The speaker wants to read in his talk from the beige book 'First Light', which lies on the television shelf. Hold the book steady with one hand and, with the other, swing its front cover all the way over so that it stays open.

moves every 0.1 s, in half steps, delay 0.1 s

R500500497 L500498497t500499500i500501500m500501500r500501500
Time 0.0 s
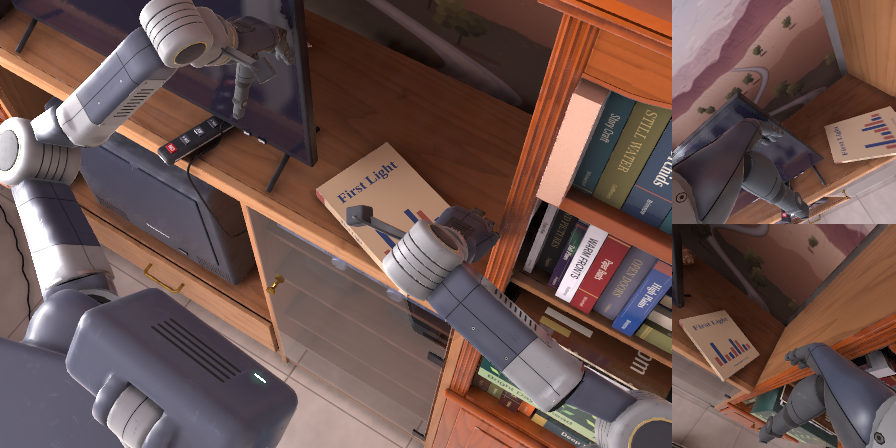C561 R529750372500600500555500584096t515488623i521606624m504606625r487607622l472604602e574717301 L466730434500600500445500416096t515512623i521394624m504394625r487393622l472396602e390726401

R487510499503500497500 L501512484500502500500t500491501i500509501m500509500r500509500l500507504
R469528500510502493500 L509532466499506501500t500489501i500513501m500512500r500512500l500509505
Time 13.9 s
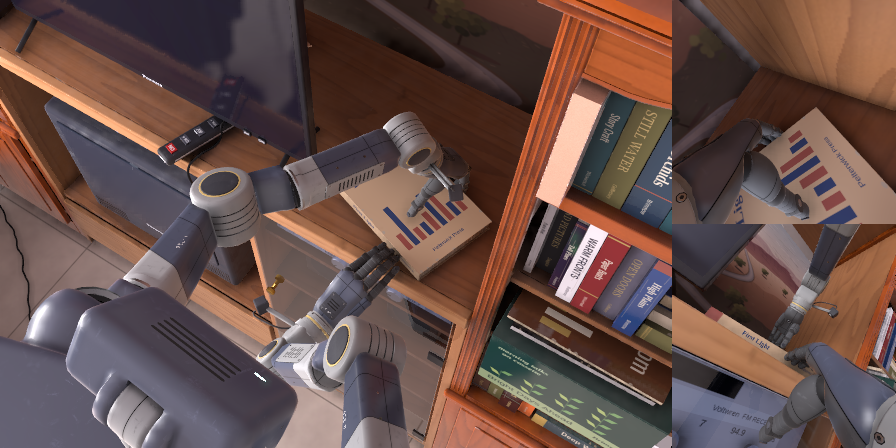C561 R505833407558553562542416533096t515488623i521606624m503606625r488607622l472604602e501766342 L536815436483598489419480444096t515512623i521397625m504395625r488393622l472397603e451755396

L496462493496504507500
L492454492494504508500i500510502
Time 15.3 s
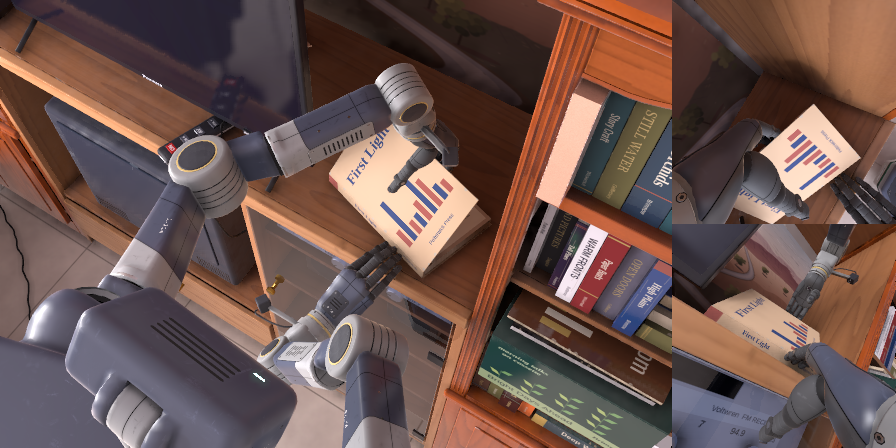C561 R505833408557554562543416534096t515488623i521606624m504609626r488607622l472604602e501766343 L526788429472594482420466449096t515513623i521396625m504394625r488393622l472397603e446742401

Rm500499499
Rm500498500
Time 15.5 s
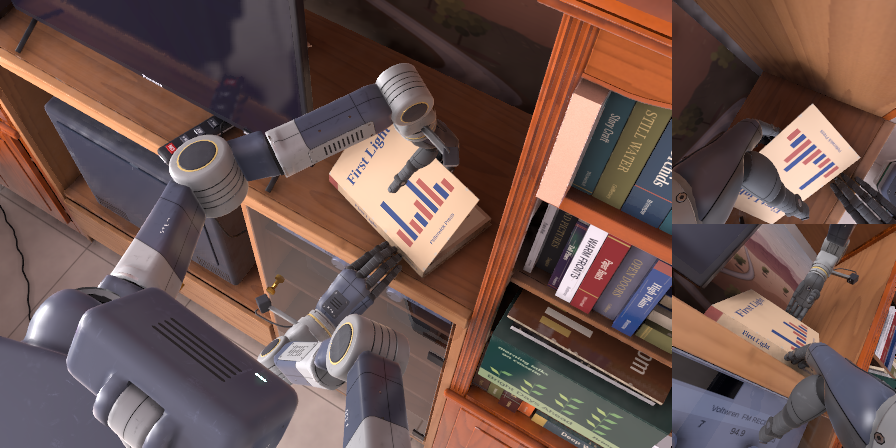C561 R506833408557554562543416534096t515488623i521606624m504608625r488607622l472604602e502766343 L527788429472594482420466450096t515512623i521394624m504394625r488393622l472397603e446742401

R500498497
R501498499
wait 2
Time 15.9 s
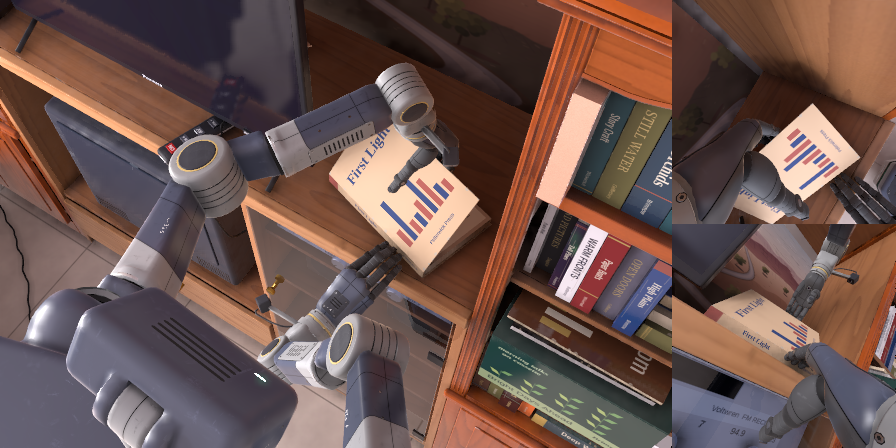C561 R506833408557554562543416534096t515488623i521606624m504607625r488607622l472604602e502766343 L526788429472594482420466450096t515513623i521394624m504394625r488393622l472397603e446742401

hold
L500494494501500499500t500486502i500508501m500508500r500508500l500507504
L497490494503500494500t500483502i500512501m500512500r500512500l500510505
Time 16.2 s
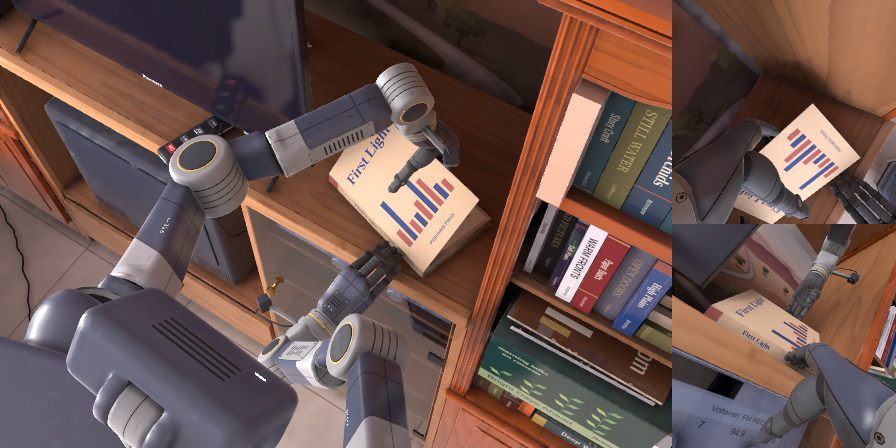C561 R506833408557554562543416534096t515488623i521606624m504607625r488607622l472604602e502766343 L527788429472594482420466450096t515513623i521394624m504394625r488393622l472397603e446742401

L489486494504500493500t500485501i500513501m500512500r500511500l500510505
R501500499 L480486491504500493500t500490500i500512500m500512500r500511500l500511503
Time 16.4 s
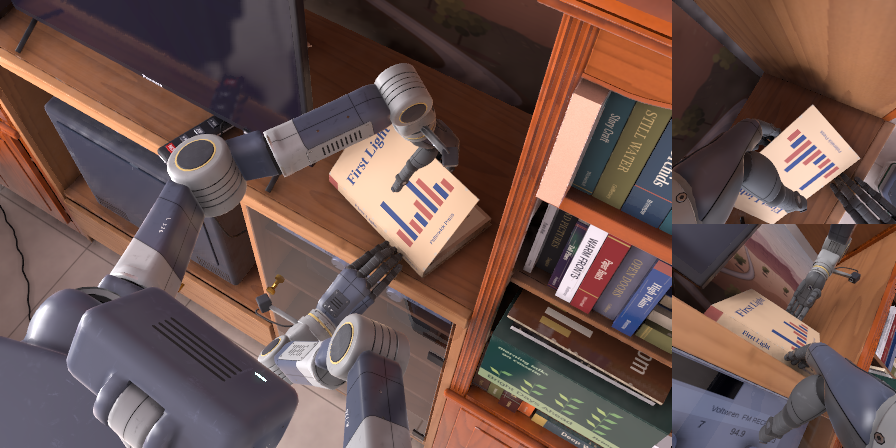C561 R506833408557554562543416534096t515488623i521606624m504607625r488607622l472604602e502766343 L527787429473595483420468449085t515501625i521402625m504401625r488401622l472403606e445742402

L475484491506500492500t500490500i500512500m500512500r500511500l500511502
R500498497 L472484491506500492500t500488500i500511500m500512500r500511500l500512501
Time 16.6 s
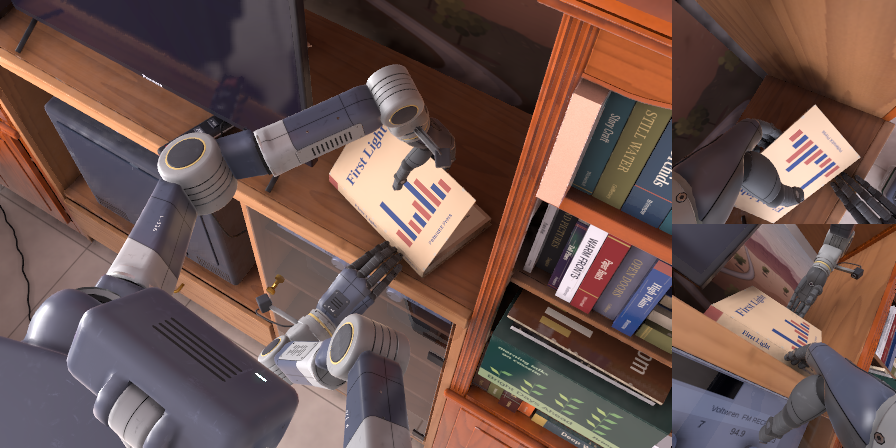C561 R506833408557554562543416534096t515488623i521606624m504607625r488607622l472604602e502766343 L525785428476596485419471449071t515495625i521409626m504408625r488407622l472409609e441743403

L467484490506500492500t500489500i500511500m500512500r500512500l500512500
R501498499 L465484490506500489500t500491500i500512500m500512500r500512500l500510500
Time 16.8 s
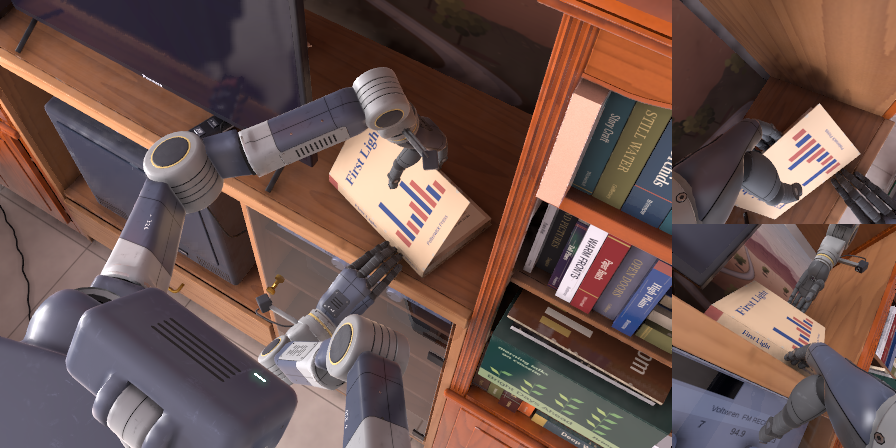C561 R506833408557554562543416534096t515488623i521606624m504607625r488607622l472604602e502766343 L521784428479597487418476448056t515488625i521417625m504416625r488414622l472417609e436744405

L465486490506500489500t500500499i500503500m500504500r500508500l500502500
L466488491507500490500t501490498i500506499m500503499r500507500l500502500
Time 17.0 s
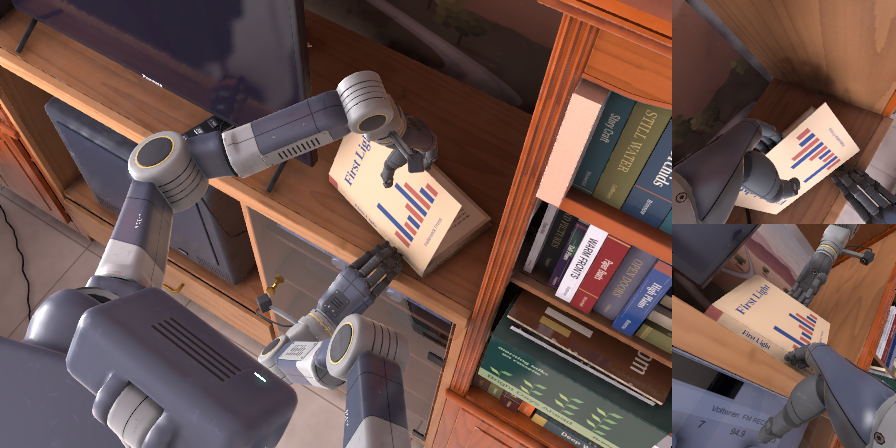C561 R506833408557554562543416534096t515488623i521606624m504607625r488607622l472604602e502766343 L518782427483598490417480447043t515482625i521424626m504424625r488422622l472425609e429745406

L467488493507500487500t500498500i500504500m500504500r500503500
L465488493510500484500t500497500i500504500r500503500
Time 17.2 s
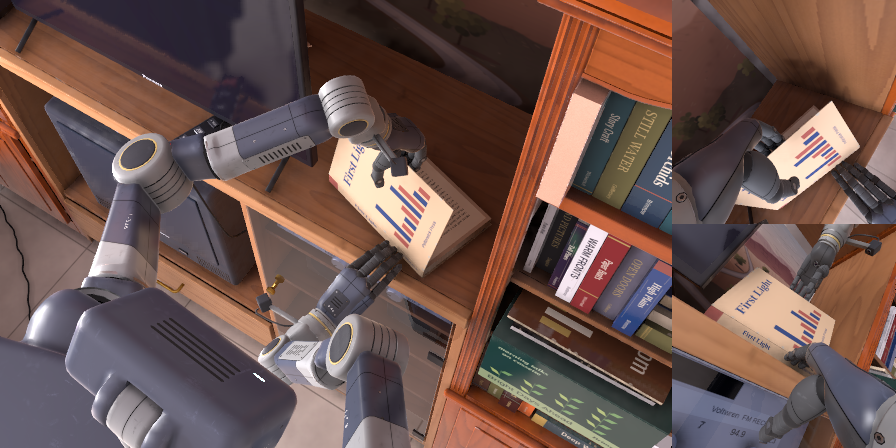C561 R506833408557554562543416534096t515488623i521606624m504606625r488607622l472604602e502766343 L514781427488599492417485447040t515480624i521426625m504425625r488426622l472425610e423747406

R503498497 L456492490510500484500t500492499i500505500m500503500e432522494
L451496487511500483500t502476493i500513497m500506498e426524489
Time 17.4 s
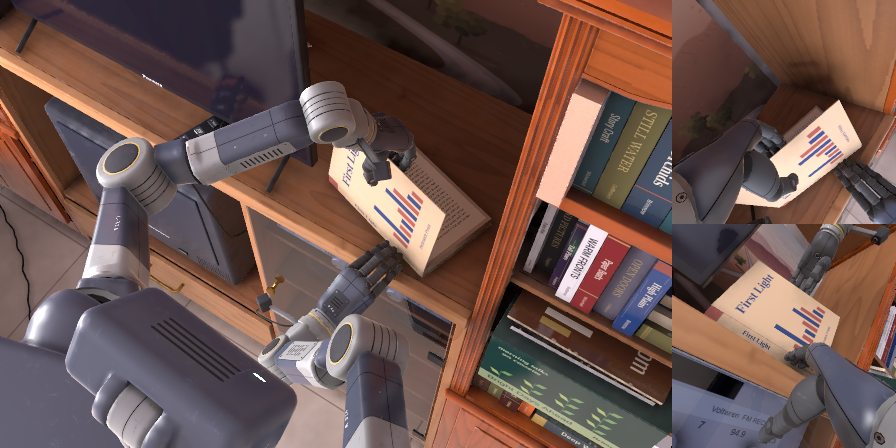C561 R506833408557554562543416534096t515488623i521606624m504606625r488607622l472604602e502766343 L510780426494600496416492446033t515477624i521429625m504429625r488428622l472427609e417749406

L446504486511500483500t500501500i500499500m500501500
R501500499 L443510483510500482500m500499501
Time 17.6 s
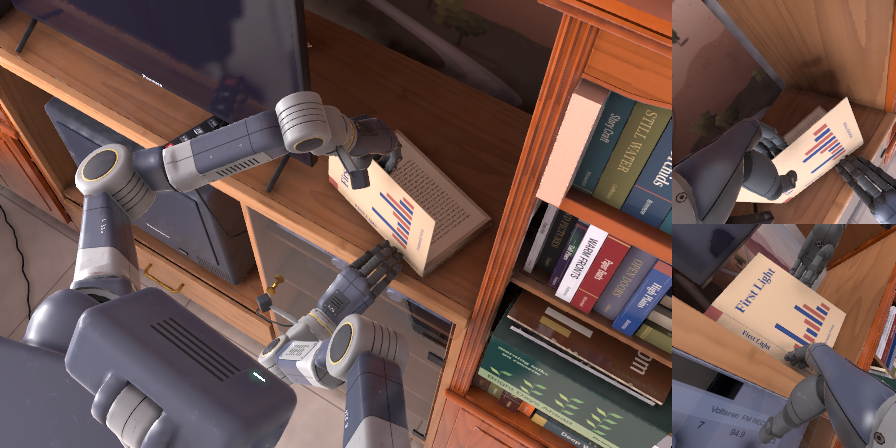C561 R506833408557554562543416534096t515488623i521606624m504606625r488607622l472604602e502766343 L505779425500600501416500446021t516468622i521434625m504431625r488429622l472427609e408752404

L442516484510500482500m500497501
L441524483511500483500
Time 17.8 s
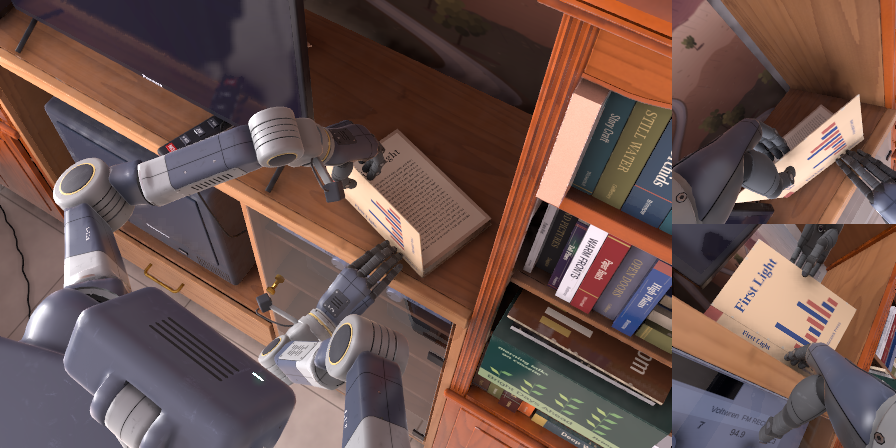C561 R506833408557554562543416534096t515488623i521606624m504606625r488607622l472604602e502766343 L499780424507600505416509446025t516471623i521432625m504431625r488429622l472427609e399757401

Rm500500501 L441532483510500484500
L439536484510500484500e425560425
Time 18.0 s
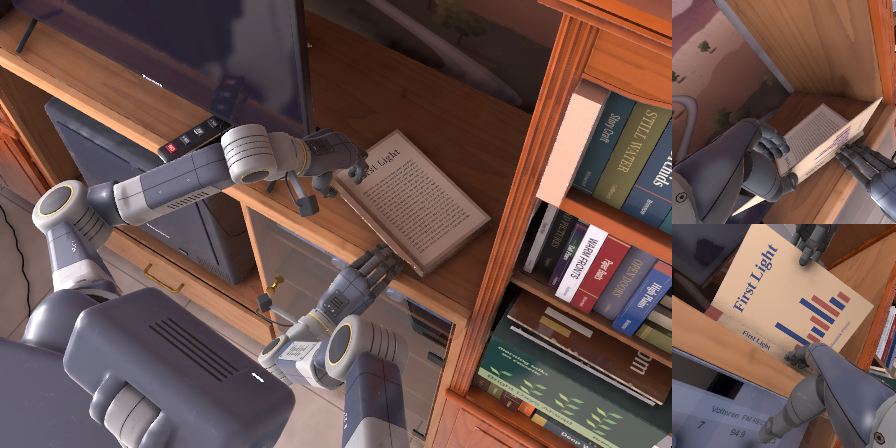C561 R506833408557554562543416534096t515488623i521606624m504606625r488607622l472604602e502766343 L492783423514599509417517447032t515476624i521430625m504430625r488429622l472427609e390764395

L439540484510500484500e428558414
L441544483510500484500
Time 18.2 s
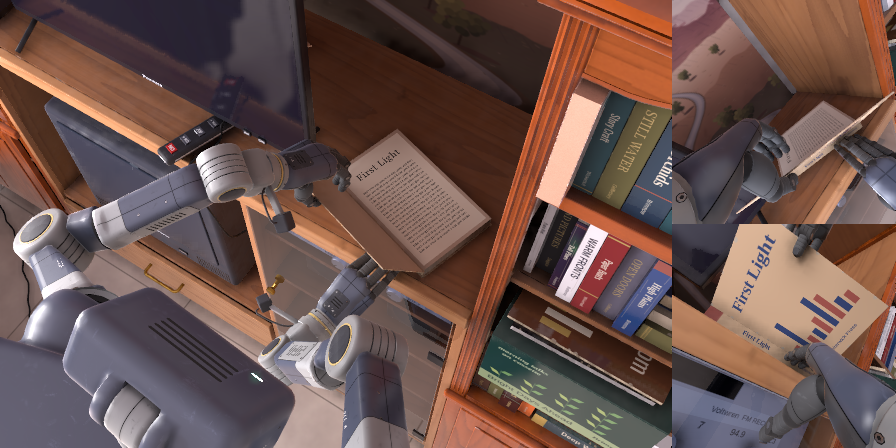C561 R506833408557554562542416534096t515488623i521606624m504606626r488607622l472604602e502766343 L486787421520597513418524448032t515477624i521429625m504429625r488429622l472427609e382771386

R501500499 L449548483509500486500
L462546484508498489500
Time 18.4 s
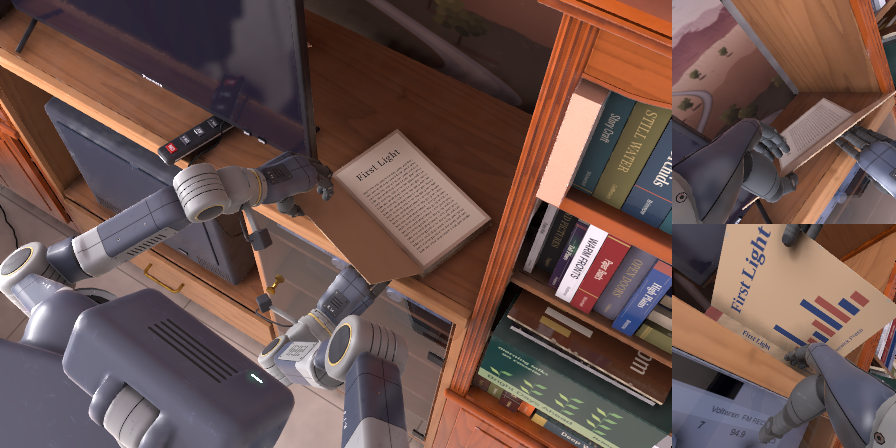C561 R506833408557554562542416534096t515488623i521606624m504606626r488607622l472604602e502766343 L479792420527595517420532449032t515477624i521429625m504429625r488429622l472427609e375778375

L480528489504498493500
Rm500501499
